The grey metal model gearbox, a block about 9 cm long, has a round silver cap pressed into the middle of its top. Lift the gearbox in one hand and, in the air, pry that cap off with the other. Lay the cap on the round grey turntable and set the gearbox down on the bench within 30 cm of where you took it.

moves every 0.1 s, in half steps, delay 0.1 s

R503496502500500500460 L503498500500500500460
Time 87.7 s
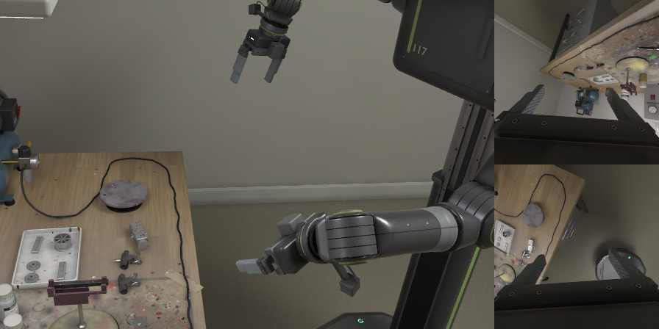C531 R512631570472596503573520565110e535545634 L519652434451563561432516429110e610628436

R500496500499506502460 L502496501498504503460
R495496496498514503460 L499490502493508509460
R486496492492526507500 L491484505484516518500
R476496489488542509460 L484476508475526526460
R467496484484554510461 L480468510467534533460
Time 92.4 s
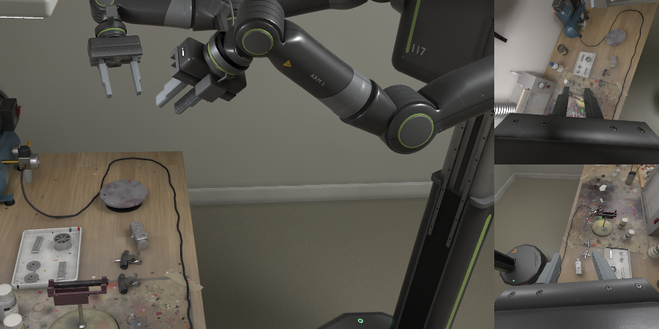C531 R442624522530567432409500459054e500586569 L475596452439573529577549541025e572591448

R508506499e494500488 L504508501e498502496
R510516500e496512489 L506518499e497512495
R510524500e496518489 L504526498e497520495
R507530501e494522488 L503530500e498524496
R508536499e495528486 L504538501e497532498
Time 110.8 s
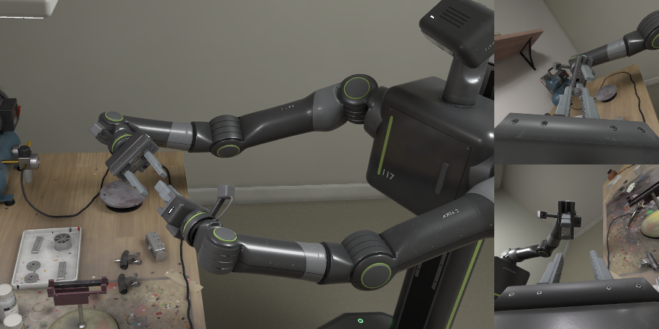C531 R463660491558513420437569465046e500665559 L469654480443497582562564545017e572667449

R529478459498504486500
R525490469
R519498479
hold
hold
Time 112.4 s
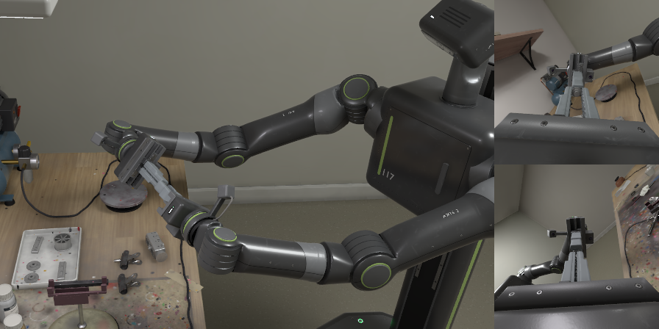C531 R469655481557502418446576464001e503670555 L469655480443497582562564545017e572667449

hold
L504498501500500500513
hold
hold
hold
R506496499
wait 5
R501498506
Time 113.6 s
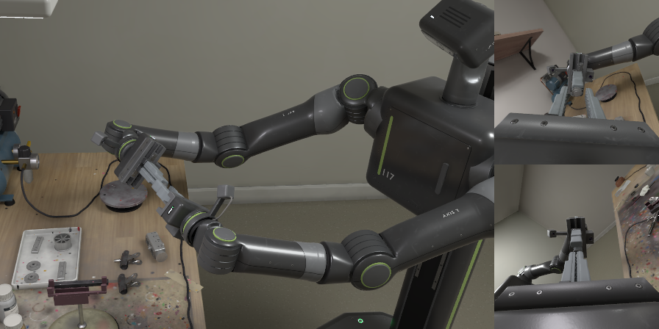C531 R469655481557502418446576464001e503670555 L469655480443497582562564545030e572667449

R492498517
R481500534503502502500
R471504553505504507500
R465516571512508514500
R466534580519514525500
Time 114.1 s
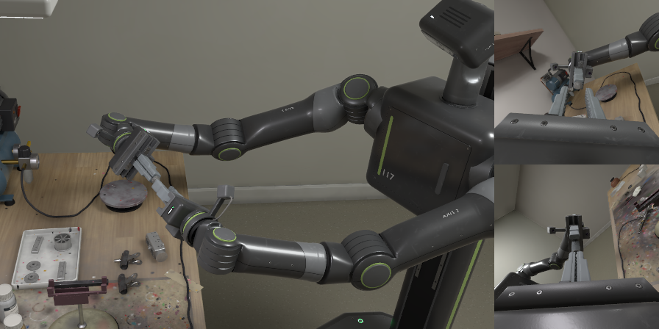C531 R463656490555507417443575468001e501667559 L469655480443497582562564545030e572667449

R469544582524520531500 L507496501
R469548582527522534500
R467548581527522537500
R467548581527522537500
R467546581528522535500
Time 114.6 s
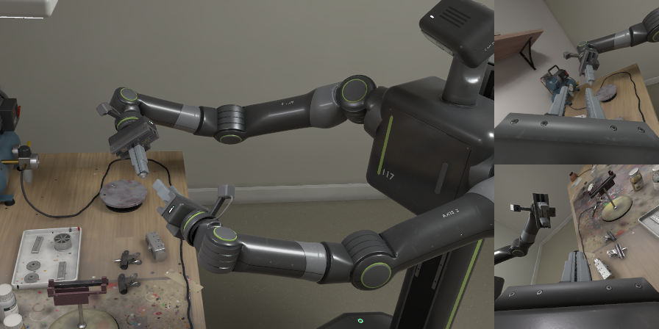C531 R451670515528544415416555501001e504666583 L469654480443497582562564545030e572667449

R467546581528522535500
R467546584527520537500
R466544585527520537500
R465546584528522535500
R465548584528522535500
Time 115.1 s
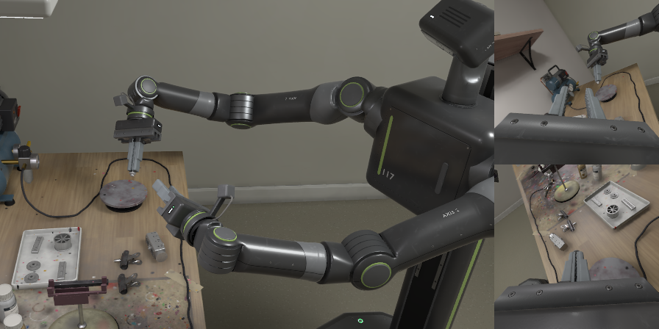C531 R442682536496568426407524527001e510665600 L469654480443497582562564545030e572667449

R471554569522518530500
R481564544515512520500
R491562518507506511500
R496548502
R500528497
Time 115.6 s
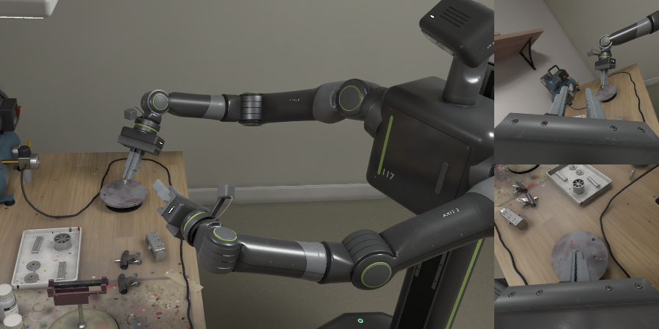C531 R435700549473575439408500540001e518669609 L469654480443497582562564545030e572667448

R502516497
R504508498
hold
hold
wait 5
R503496500502500501521
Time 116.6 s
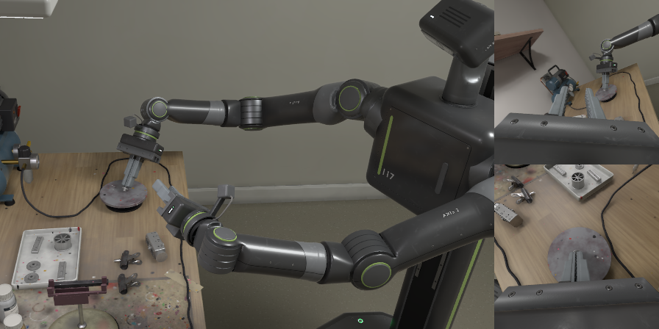C531 R435703549474575439408500540001e518671608 L469654480443497582562564545030e572667449

hold
hold
R503498500
hold
hold
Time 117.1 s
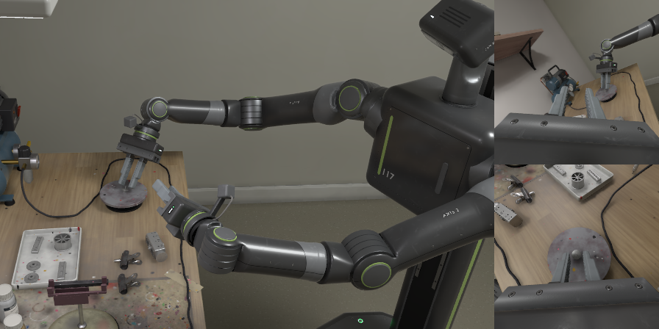C531 R435702549473575439408500540022e518671608 L469654480443497582562564545030e572667448

hold
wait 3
R505490504
R507480508
R509462515
R513444523
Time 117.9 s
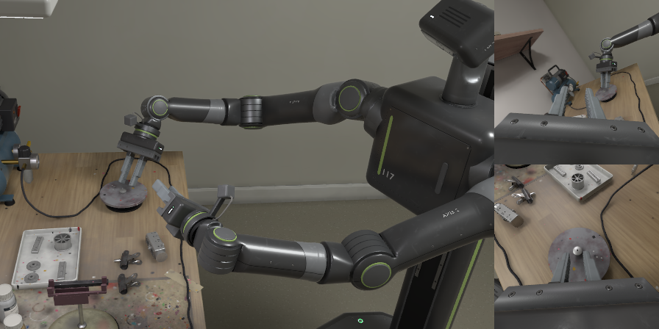C531 R435701549473575439408500540022e518670609 L469654480443497582562564545030e572667448

R515430527
R516426525
R514438521
R510456516
R507474508
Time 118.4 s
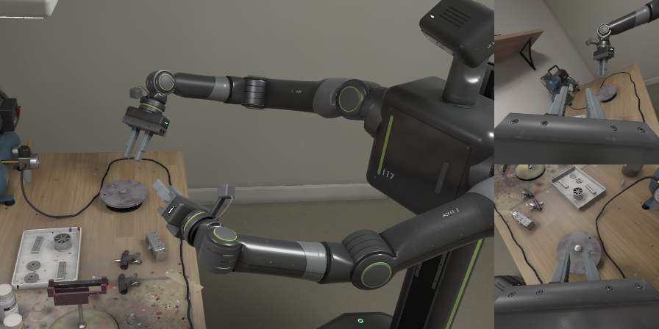C531 R438684556473575440408499540022e519657618 L469654480443497582562564545030e572667448

R503488502
hold
hold
hold
hold
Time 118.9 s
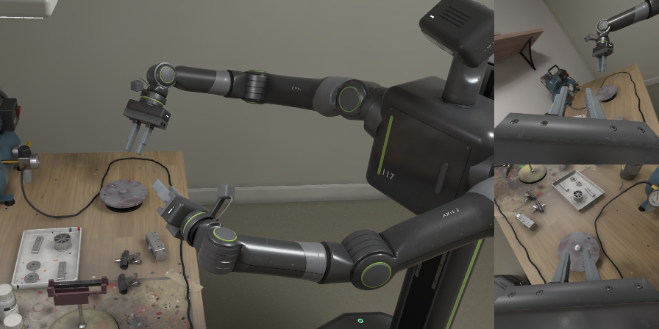C531 R439681557473575439408500540022e520654619 L469654480443497582562564545030e572667448

hold
R504498501
hold
R504498501
hold
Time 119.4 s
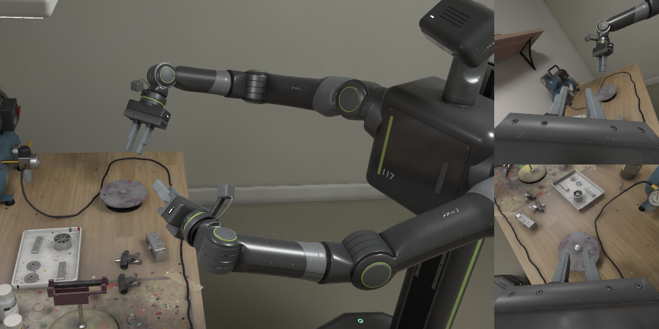C531 R439681557473575439408500540022e520654619 L469654480443497582562564545030e572667448

hold
hold
hold
hold
hold
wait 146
done
